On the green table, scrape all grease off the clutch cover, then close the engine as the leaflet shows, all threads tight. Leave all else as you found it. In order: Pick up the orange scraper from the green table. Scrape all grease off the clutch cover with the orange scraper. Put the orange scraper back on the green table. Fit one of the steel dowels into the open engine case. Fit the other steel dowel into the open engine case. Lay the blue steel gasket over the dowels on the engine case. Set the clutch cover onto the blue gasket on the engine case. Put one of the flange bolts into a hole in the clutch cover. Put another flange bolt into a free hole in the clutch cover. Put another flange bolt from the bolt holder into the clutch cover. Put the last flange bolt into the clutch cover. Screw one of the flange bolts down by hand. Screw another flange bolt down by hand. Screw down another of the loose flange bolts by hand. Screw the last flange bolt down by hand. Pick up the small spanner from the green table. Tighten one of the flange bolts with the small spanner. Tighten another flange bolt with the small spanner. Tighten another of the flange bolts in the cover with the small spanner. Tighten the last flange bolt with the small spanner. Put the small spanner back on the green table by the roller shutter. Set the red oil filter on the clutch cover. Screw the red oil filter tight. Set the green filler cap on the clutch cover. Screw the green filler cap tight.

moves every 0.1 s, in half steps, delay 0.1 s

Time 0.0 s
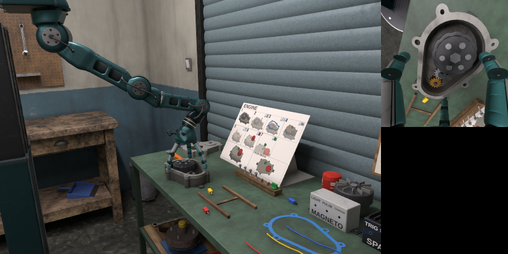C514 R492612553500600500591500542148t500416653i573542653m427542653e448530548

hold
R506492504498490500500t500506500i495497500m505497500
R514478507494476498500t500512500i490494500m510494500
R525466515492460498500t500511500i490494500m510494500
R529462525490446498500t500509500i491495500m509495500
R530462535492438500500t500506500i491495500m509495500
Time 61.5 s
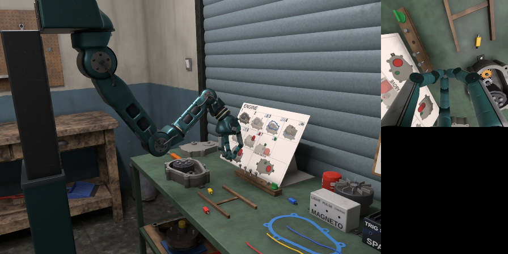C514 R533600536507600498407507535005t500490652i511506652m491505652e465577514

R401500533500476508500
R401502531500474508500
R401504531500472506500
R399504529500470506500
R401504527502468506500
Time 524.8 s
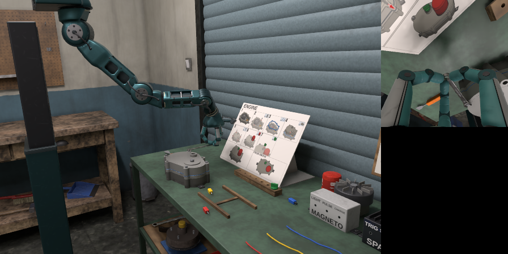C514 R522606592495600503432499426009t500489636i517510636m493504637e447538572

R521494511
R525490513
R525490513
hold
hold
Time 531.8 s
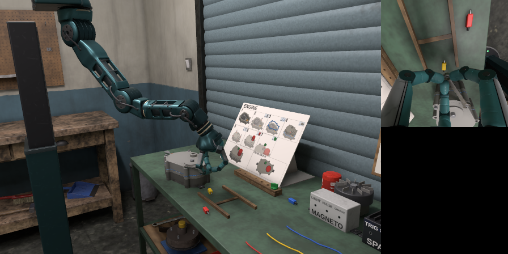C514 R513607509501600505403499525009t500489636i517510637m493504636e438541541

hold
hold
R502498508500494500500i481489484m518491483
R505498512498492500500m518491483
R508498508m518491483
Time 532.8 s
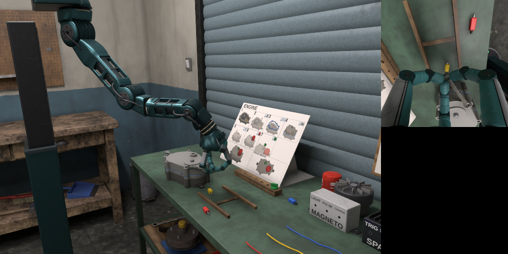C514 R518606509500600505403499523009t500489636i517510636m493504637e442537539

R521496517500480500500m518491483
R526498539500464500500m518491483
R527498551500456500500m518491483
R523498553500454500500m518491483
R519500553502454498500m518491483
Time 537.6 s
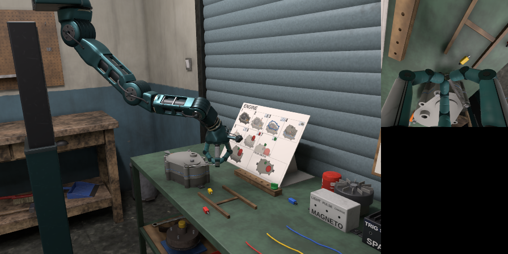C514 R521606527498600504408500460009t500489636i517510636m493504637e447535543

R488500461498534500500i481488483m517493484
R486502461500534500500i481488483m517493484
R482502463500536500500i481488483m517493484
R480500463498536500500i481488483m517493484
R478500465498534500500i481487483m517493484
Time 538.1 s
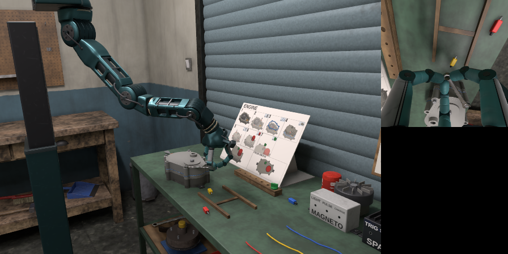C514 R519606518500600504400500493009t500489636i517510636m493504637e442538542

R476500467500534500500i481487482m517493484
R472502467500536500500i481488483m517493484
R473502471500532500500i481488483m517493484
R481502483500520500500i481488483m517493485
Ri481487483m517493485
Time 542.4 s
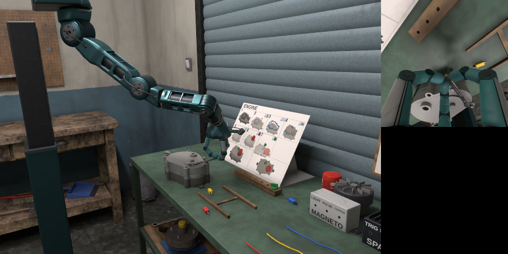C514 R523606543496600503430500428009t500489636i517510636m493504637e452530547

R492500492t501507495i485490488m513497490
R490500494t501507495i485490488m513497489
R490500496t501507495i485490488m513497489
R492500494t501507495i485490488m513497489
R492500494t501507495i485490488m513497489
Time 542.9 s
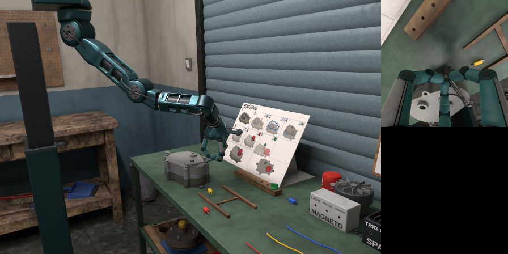C514 R521606541497600503430500429009t500489636i517510636m493504637e449533547

R490500494t501507495i485489488m513497489
R492500496t501507495i485489488m513497489
R494498496t501507495i485489488m513497489
Rt501509493i483489486m515496487
Rt501510492i482488484m516495485
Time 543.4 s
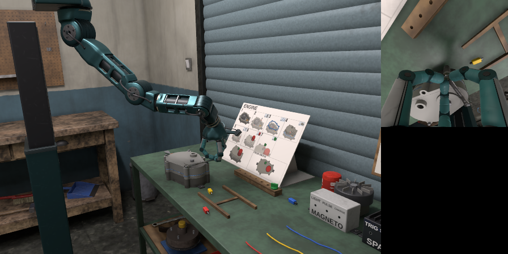C514 R520606540497600503430500429009t500489636i517510636m493504637e448535547

Rt501511491i480487482m518494483
Rt501511491i480487482m518494483
Rt501511491i480487482m518494483
R498502494t501511491i481487483m518494483
R499504486500504502500t501511491i481487483m518494483
R503504474500516502500t501511491i481487483m518494483
R504504464498528500500t501511492i481487483m518494484
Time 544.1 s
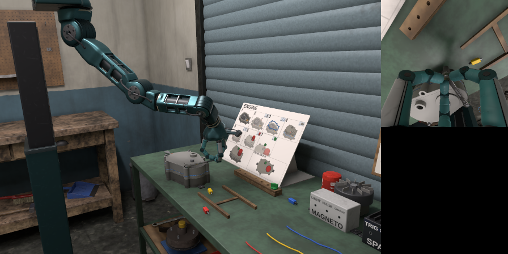C514 R520606539496600503428499431009t500489635i517510636m493504637e449534546

R504502458498532500500t501511492i481487483m518494483
R500500458500534500500i481487483m518494483
R498500456500534500500t501511492i481487483m518494483
R496500456498534500500i481487483m518494483
R492500458498534500500t501511492i481487484m518494484
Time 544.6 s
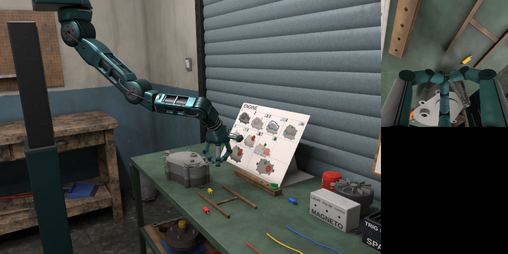C514 R521607528497600504409499459009t500489635i517510636m493504637e447534543

R490500458498534498500i481487483m518494483
R486500459500534498500t501511492i481487483m518494483
R484500459500534500500t501511492i481487483m518494483
R480500461498534500500t501511492i481487483m518494483
R478500463498534500500i481487483m518494483
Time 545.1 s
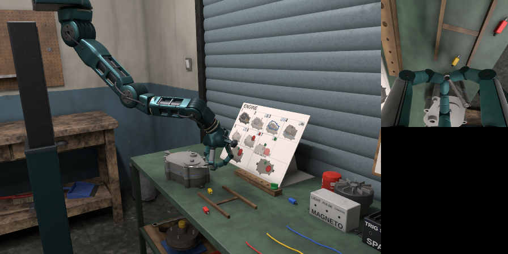C514 R519606519499600505401500488009t500489635i517510636m493504637e444537541

R476502463498534500500t501511492i481487483m518494483
R474500463500534502500t501511492i481487483m518494483
R470500465500534502500t501511492i481487483m518494483
R470500469498532500500t501511492i481487483m518494483
R479502481498520500500t501511492i481487483m518494483
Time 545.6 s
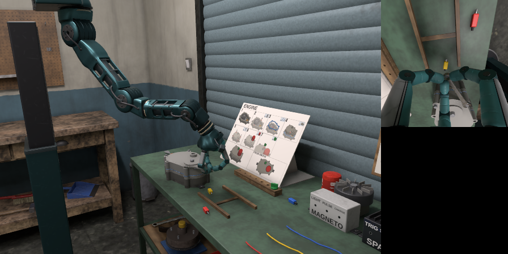C514 R514606510501600505403500523009t500489635i517510636m493504637e437542541

Rt501511492i481487483m518494483
R492500496t501511492i481487483m518494483
Rt501511492i481487483m518494483
Rt501511492i481487483m518494483
R496498502500494502500t501511492i481487483m518494483
R500496508500490502500t501511492i481487483m518494483
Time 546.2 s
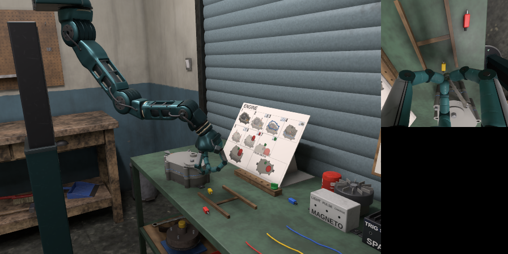C514 R513606509501600505404500526009t500489635i517510636m493504637e437542542

R506498504t501511492i481487483m518494483
R510500498t501511492i481487483m518494483
R516496493t501511492i481487483m518494483
R521494487t501511492i481487483m518494483
R521494487t501511492i481487483m518494483
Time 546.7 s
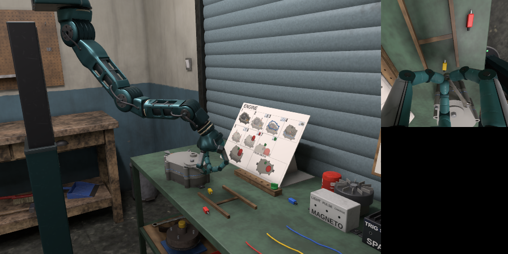C514 R515606510500600505403499523009t500489635i517510636m493504637e441539540

R520494493500496500500t501511492i481487483m518494483
R523496517500480500500t501511492i481487483m518494483
R528496539500462500500t501511492i481487483m518494483
R527498551500454500500t501511492i481487484m518494483
R523498553500454500500t501511492i481487484m518494483
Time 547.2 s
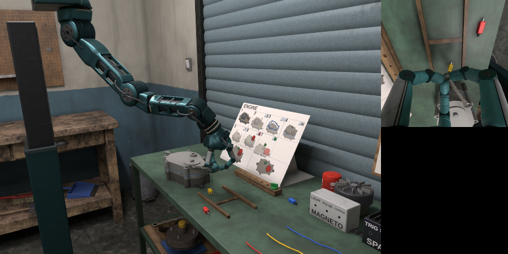C514 R521605512499600505400499509009t500489635i517510636m493504637e446534539

R519500555500454500500t501511492i481487483m518494483
R513500555502456500500t501511492i481487483m518494483
R509498556502456500500t501511492i481487483m518494483
R503500556502454500500t501511492i481487483m518494482
R499500558502454500500t501511492i481487483m518494482
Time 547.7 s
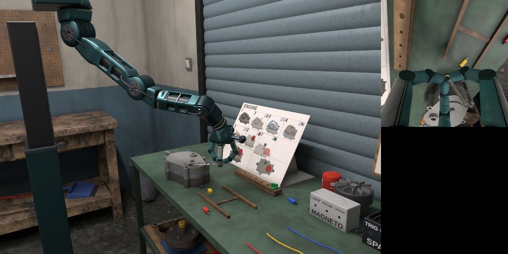C514 R526605526497600504406499467009t500489635i517510636m493504637e451529542

R493498556500454500500t501511492i481487483m518494482
R489498557500454500500t501511492i481487484m518494483
R487500553502458500500t501511492i481487484m518494483
R489500531502474502500t501511492i481487483m518494482
R494500510t501511492i481487483m518494482
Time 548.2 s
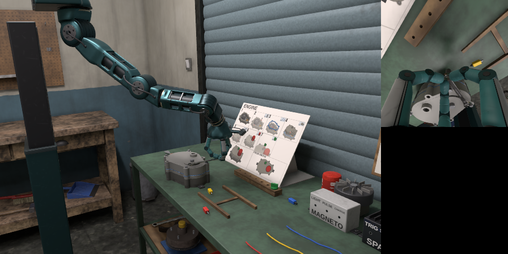C514 R524605542496600503428499431009t500489635i517510636m493504637e453530547

Rt501511492i481487483m518494482
Rt501511493i481487484m518494483
Rt501511493i481487484m518494483
Rt501511492i481487483m518494482
Rt501511492i481487483m518494482
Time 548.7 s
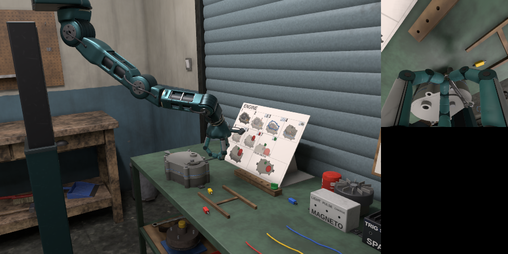C514 R523605543495600503431499428009t500489636i517510636m493504637e453529547

Rt501511492i481487483m518494482
R500500502t501511492i481487484m518494483
R496502510500492498500t501511492i481487484m518494483
R495504516500484496500t501511492i481487483m518494482
R495504512500486498500t501511492i481487483m518494482
R498500506t501511492i481487483m518494482
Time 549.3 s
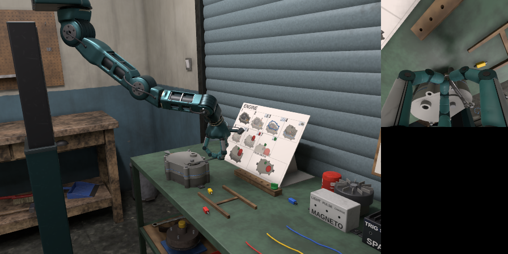C514 R523606545496600503435500424009t500489636i517510636m493504637e452531548

R500498502t501511492i481487484m518494482
Rt501511492i481487484m518494482
Rt501511492i481487484m518494482
R498500498t501511492i481487483m518494482
Rt501511492i481487483m518494482
R494500496t501511492i481487484m518494482
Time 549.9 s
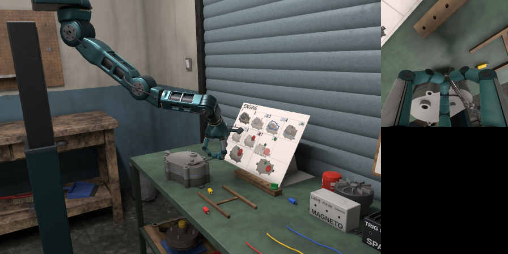C514 R523606545497600503437500422009t500489636i517510636m493504637e452531548

R492498494t501511492i481487484m518494482
R490500492t501511492i481487484m518494482
R492500492t501511492i481487484m518494482
R492500494t501511492i481487484m518494482
R492498494t501511492i481487484m518494482
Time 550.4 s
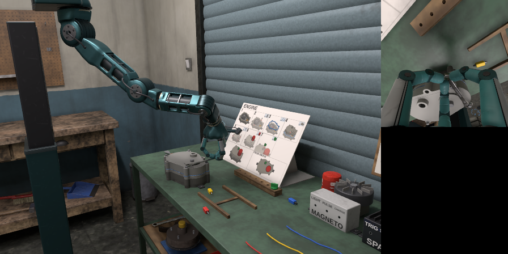C514 R521606544497600503437500423009t500489636i517510636m493504637e450533548

R492500494t501511492i481487484m518494482
R492500494t501511492i481487484m518494482
R494500496t501511492i481487484m518494482
R496500498t501511492i481487484m518494482
R496500498t501511492i481487484m518494482
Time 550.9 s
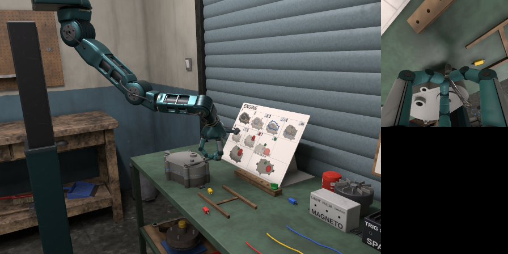C514 R519606542497600503437500423009t500489636i517510636m493504637e448535547

Rt501511492i481487484m518494482
Rt501511492i481487484m518494482
Rt501511492i481487484m518494482
Rt501511492i481487484m518494482
R500502494t501511492i481487484m518494482
R503504488502502502500t501511492i481487484m518494482
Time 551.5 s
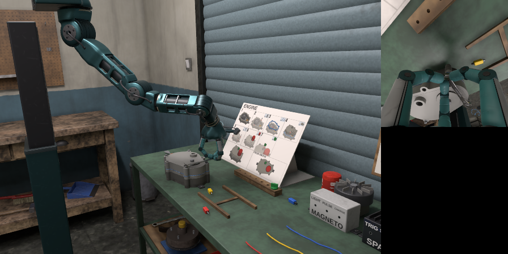C514 R519606542497600503437500423009t500489636i517510636m493504637e448535547

R507504478502514500500t501511492i481487484m518494482
R508502468500524500500t501511492i482487484m518494482
R506502464498528500500t501511492i482487484m518494482
R506502462498530500500t501511492i481487484m518494482
R504500460498530500500t501511492i481486483m518494482
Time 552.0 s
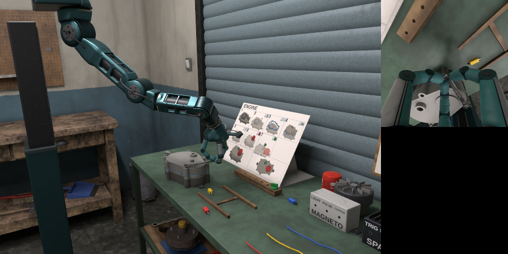C514 R521606537497600504424500435009t500489636i517510636m493504637e449533545

R502498458500530498500t501511492i481486483m518494482
R498500458500530498500t501511492i481487484m518494482
R496500458498532500500t501511492i482487484m518495482
R494502458498532500500t501511492i482487484m518495482
R492502458498530500500t501511492i481486483m518495482
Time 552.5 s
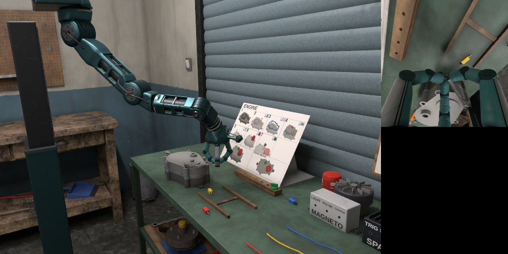C514 R521606528498600505408500460009t500489636i517510636m493504637e447534543

R488500459498530500500t501511492i481486483m518495482
R486500461498528500500t501511492i481486484m518495483
R489502471500518500500t501511492i481487484m518495482
Rt501511492i481487484m518495482
R494500490t501511492i481487484m518495482
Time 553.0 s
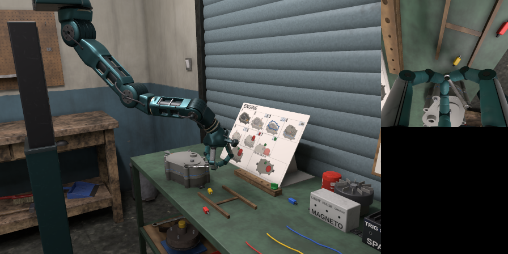C514 R520607521500600506402501481009t500489636i517510636m493504637e444537541

Rt501511492i481487484m518495483
R494500490498500500500t501511492i481487484m518495483
R493500486498504502500t501510492i481487484m518495483
R491500482498508502500t501510492i481486484m518495483
R489500481500508500500t501510493i481486484m518495483
R489502481500508500500t501510493i481486484m518495483
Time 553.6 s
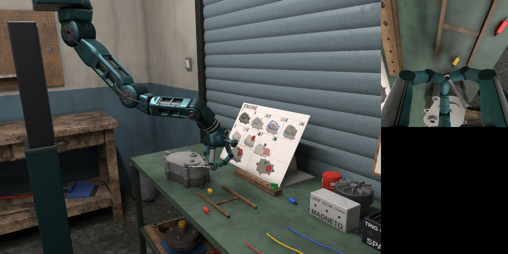C514 R520606520499600505401500485009t500489636i517510636m493504637e443537541

R489502481500510500500t501510492i482487484m518495482
R487502481498510500500t501510492i481487484m518495482
R487500481498510500500t501510492i481486484m518495483
R487500481500510502500t501510492i481486484m518495483
R487502481500510502500t501510492i481487484m518495483
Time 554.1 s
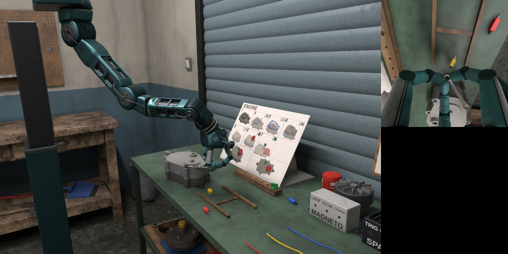C514 R519606517500600505400501495009t500489636i517510636m493504637e442539541

R487502481498510500500t501510493i482487485m518495483
R485500481498510500500t501510493i481487485m518495483
R485500481500510500500t501510493i481486484m518495483
R485502481500510502500t501510493i481486484m518495483
R485502481498510502500t501510492i481487484m518495483
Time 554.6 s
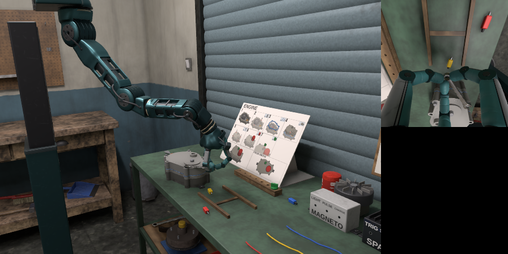C514 R517606515501600505400501505009t500489636i517510636m493504637e440540541

R483502481498508502500t501510492i481487484m518495483
R483502483500508500500t501510492i481486484m518495483
R483502483500510500500t501510493i482487485m518495483
R483502483498510502500t501510493i482487485m518495483
R481502483498510502500t501510492i481486484m518495483
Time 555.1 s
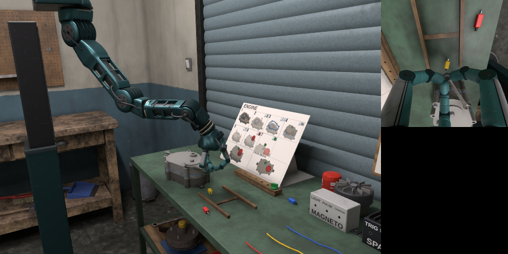C514 R515606512501600505401500516009t500489636i517510636m493504637e438541541

R481502483500510500500t501510492i481486483m518495483
R481502483500510500500t501510492i481486484m518495483
R481502483498508502500t501510493i482487485m518495483
R483502487498506502500t501510493i482487485m518495483
R485502489500502502500t501510492i481486484m518495483
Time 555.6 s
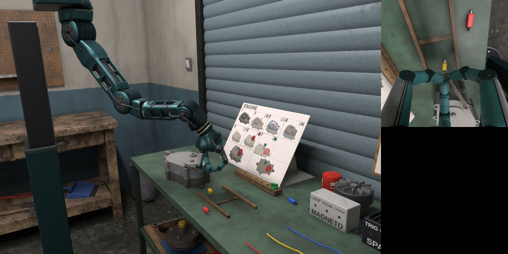C514 R514606510502600505403501524009t500489636i517510636m493504637e437542542

Rt501510492i481486483m518495483
Rt501510492i481486484m518495483
Rt501510493i482487485m518495483
R492500498498494502500t501510493i482487485m518495483
R496498504498490502500t501510492i481486484m518495483
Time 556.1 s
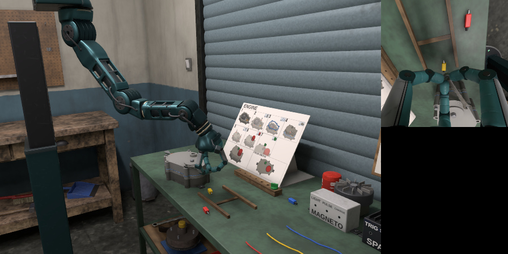C514 R513606509502600505403500525009t500489636i517510636m493504637e437542541

R500498502498490502500t501510492i481486484m518495483
R506500496t501510493i482487485m518495483
R511498489t501510493i482487486m518495483
R517496485t501510493i482487485m518495483
R523492483t501510493i481486483m519495483
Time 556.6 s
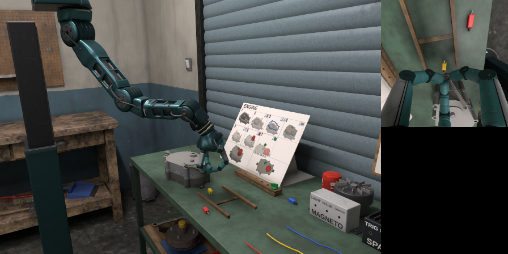C514 R515606510499600504402499521009t500490635i517510636m492504637e440539540

R525490483t501510493i480486483m519495483
R530492501500482498500t501510493i481486484m519495483
R528500531502464500500t501510492i482487484m519495482
R527498551500456500500t501510493i482487485m519495483
R521496557500454500500t501510492i481487484m519495482
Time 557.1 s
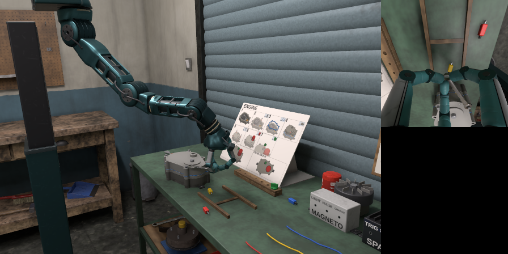C514 R521606512500600504400499504009t500490636i517510636m493504637e445535539

R517498557500454500500t501510493i481486484m519495483
R515500555502454500500t501510493i481487484m519495483
R511500554502454500500t501510492i482487484m519495482
R505498554502454500500t501510492i482487484m519495482
R499500556502454500500t501510492i481487484m519495482
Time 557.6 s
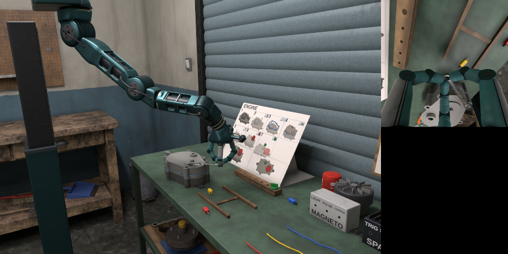C514 R525605527498600504408499462009t500490636i517510636m493504637e450530542

R493500558500456500500t501510493i481487484m519495482
R487498557500456500500t501510492i481487484m519495482
R485500555502456500500t501510492i482487484m519495482
R490500535502470500500t501510492i482487484m519495482
R495500514500488502500t501510493i481487484m519495482
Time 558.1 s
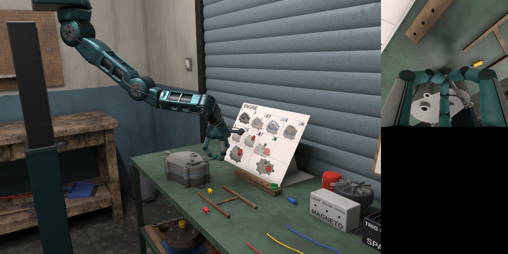C514 R523605542497600503431500428009t500490635i517510636m493504637e451531546

Rt501510493i481487484m519495482
Rt501510493i481487484m519495482
Rt501510492i482487484m519495482
Rt501510492i482487484m519495482
Rt501510493i481487484m519495482
Rt501510493i481487484m519495482
Rt501510493i481487484m519495482
R500500508502494498500t501510493i482487485m519495482
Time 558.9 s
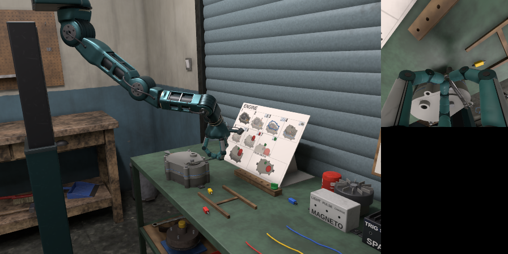C514 R522605543496600503432499427009t500490636i517510636m493504637e452531547

R503502518504488494500t501510493i482487485m519495482
R501502516502490496500t501510493i481487484m519495482
Rt501510493i481487484m519495482
Rt501510493i481487484m519495482
Rt501510493i482487485m519495482
